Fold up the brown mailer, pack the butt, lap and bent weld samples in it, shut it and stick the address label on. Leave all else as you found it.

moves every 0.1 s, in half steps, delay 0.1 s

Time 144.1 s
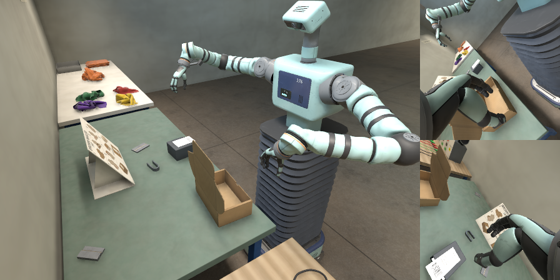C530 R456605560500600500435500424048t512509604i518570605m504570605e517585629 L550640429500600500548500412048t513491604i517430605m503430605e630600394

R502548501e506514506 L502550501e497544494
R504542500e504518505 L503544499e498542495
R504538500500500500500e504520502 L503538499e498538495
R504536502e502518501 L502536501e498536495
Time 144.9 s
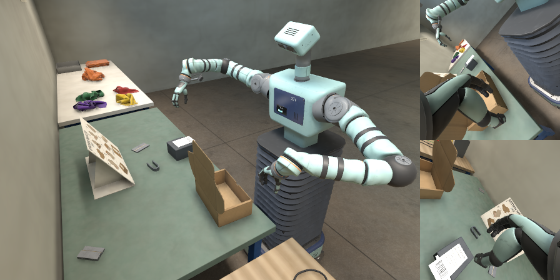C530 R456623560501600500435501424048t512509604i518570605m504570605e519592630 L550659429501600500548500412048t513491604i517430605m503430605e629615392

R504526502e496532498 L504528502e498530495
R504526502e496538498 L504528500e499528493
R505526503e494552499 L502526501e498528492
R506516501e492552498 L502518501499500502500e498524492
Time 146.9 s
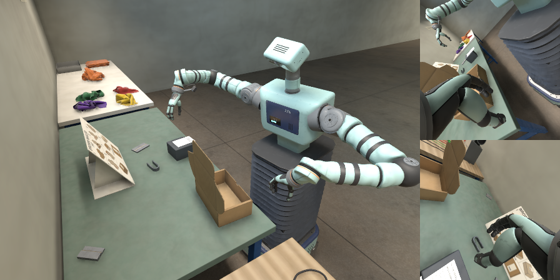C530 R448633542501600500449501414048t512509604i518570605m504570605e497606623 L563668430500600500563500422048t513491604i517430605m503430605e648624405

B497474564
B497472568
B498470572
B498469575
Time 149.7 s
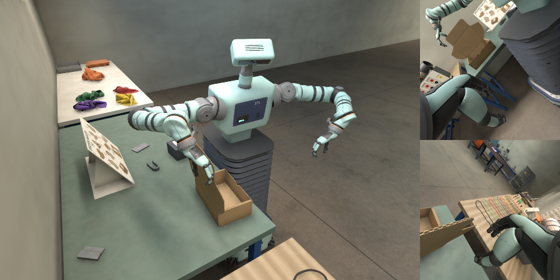C530 R488633414500600501571501430048t512509604i518570605m504570605e422606481 L625668499500600500591500542048t513491604i517430605m503430605e670624576

hold
hold
hold
R458516494498510504500t500495500i500504500m500503500
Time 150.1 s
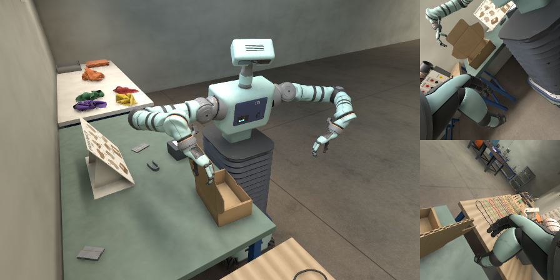C530 R488633415500600501571501430048t512509604i518570605m504570605e422606481 L625668499500600500591500542048t513491604i517430605m503430605e670624576

R419534486496520507500t500490500i500509500m500509500
R405542483495524509500
R405542483494526511500
R406542481494526511500
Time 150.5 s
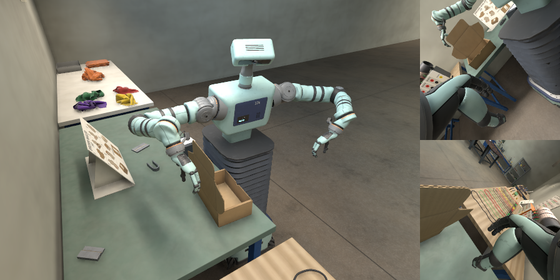C530 R471641411495600499560502420065t512501604i518578606m504578605e417619487 L625668499500600500591500542048t513491604i517430605m503430605e670624576

R406542481496524512500
R407542482495524513500
R406540481493524512500
R406540481494526511500
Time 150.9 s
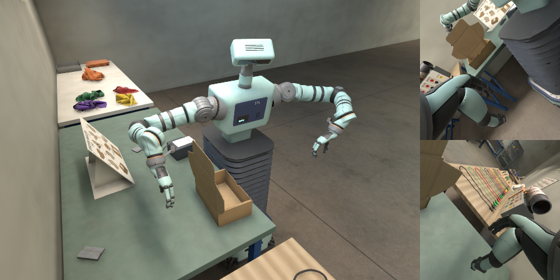C530 R450650407487599497544503410067t512500604i518579605m504579605e416627493 L625668499500600500591500542048t513491604i517430605m503430605e670624575

R406542481494526511500
R406542481493524512500
R406542481495524513500e505530503
R406542481496526512500
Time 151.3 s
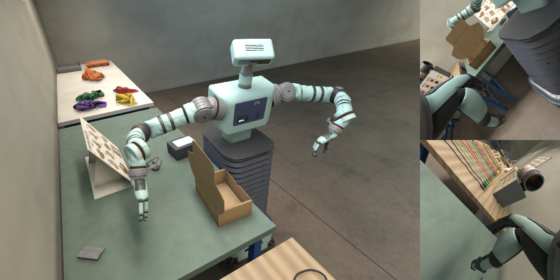C530 R432659403481598496529502404067t512500604i518579605m504579605e415631496 L625668499500600500591500542048t513491604i517430605m503430605e670624575

R406542481494526511500
R406542481493524512500
R406542481493524512500
R408540481494524511500
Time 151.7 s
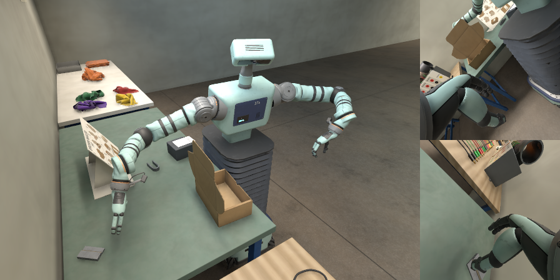C530 R408670399472596498508501400067t512500604i518579605m504579605e418638494 L625668499500600500591500542048t513491604i517430605m503430605e670624575

R408540481494524511500
R410538482493524512500
R420534484494522511500
R448520491496514507500
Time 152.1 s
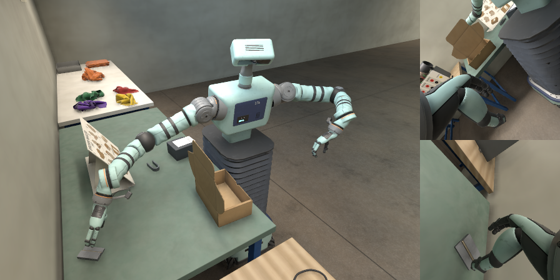C530 R390678395466594501493498400067t512500604i518579605m504579605e420640489 L625668499500600500591500542048t513491604i517430605m503430605e670624575

R477506497497506505500
R493498501
hold
R501496503
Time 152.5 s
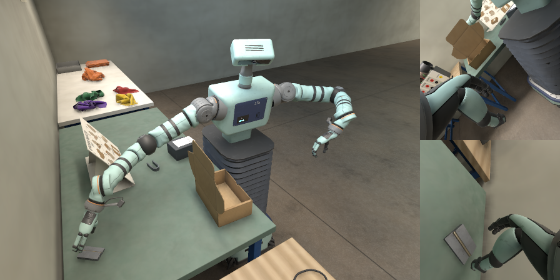C530 R383682393463593502486496401067t512500604i518579605m504579605e423640486 L625668499500600500591500542048t513491604i517430605m503430605e670624575

hold
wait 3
R502494501
hold
hold
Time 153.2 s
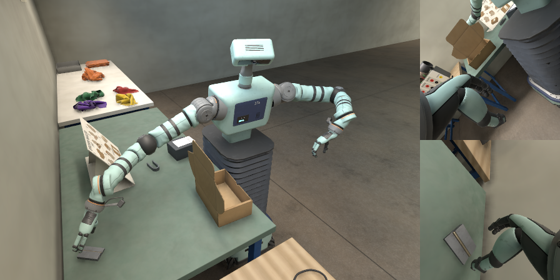C530 R383682393463593502486496401067t512500604i518579605m504579605e423640486 L625668499500600500591500542048t513491604i517430605m503430605e670624575

hold
R498526504
R498556504
R498558504
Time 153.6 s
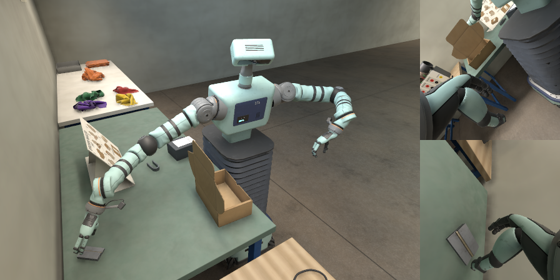C530 R383686393463593502486496401067t512500604i518579605m504579605e423641485 L625668499500600500591500542048t513491604i517430605m503430605e670624575

R498546504
R501534503
R501526503
R501512503
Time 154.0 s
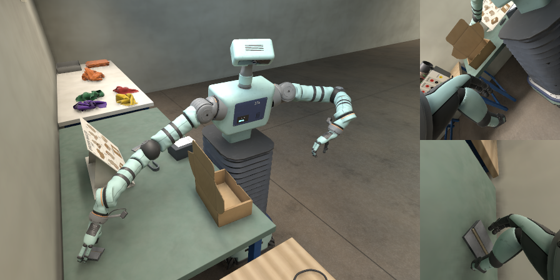C530 R382697393463593502486496401067t512500604i518579605m504579605e427647483 L625668499500600500591500542048t513491604i517430605m503430605e670624575

hold
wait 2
Rt501507500i500496500m500495500
hold
R501496503498502499500t500507500i500496500m500495500
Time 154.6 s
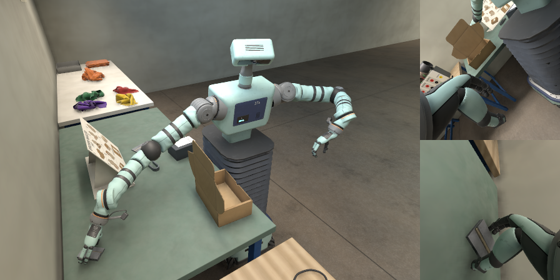C530 R383698393463593502486496401065t512500604i518578605m504578605e427647483 L625668499500600500591500542048t513491604i517430605m503430605e670624575

Rt500507500i500496500m500495500
Rt500506500i500496500m500495500
Rt501505500i500496500m500495500
Rt501505500i500496500m500495500
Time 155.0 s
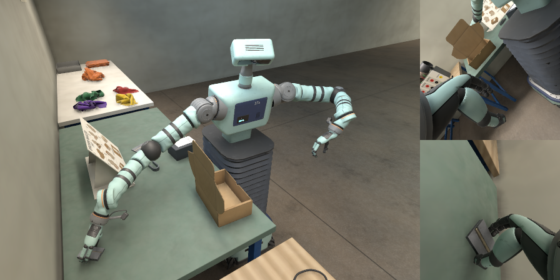C530 R383698393463593501485496401051t512508604i518573605m504571605e427647484 L625668499500600500591500542048t513491604i517430605m503430605e670624575

Ri500496500m500500501
Rt501500500i500495500m500501500
Rt501505500i500497500m500498500
Rt501516498i500491499m500494499
Rt502526495i500485498m500490498
Rt503527494i499483497m500490498
Rt504527494i499481497m500488498
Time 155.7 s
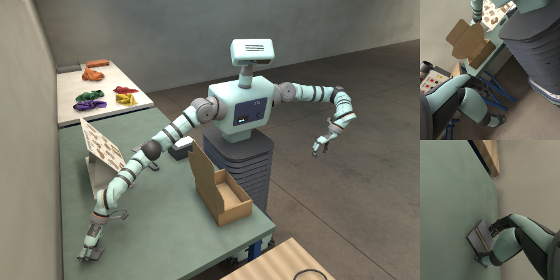C530 R383698393463593501485496401043t511513604i518568605m504569605e427647484 L625668499500600500591500542048t513491604i517430605m503430605e670624575

Rt504525493i499481496m500488498
Rt504526493
R498502504m500490498
hold
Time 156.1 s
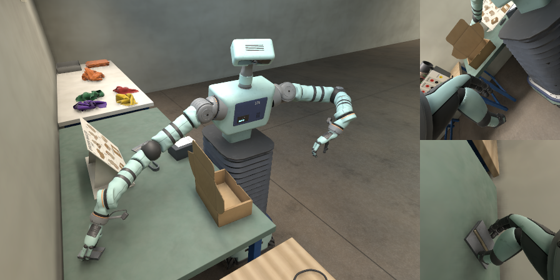C530 R383697393463593502485496401038t510515604i517565605m503566605e427647483 L625668499500600500591500542048t513491604i517430605m503430605e670624575

hold
hold
R514500516
R530500532
R536500539
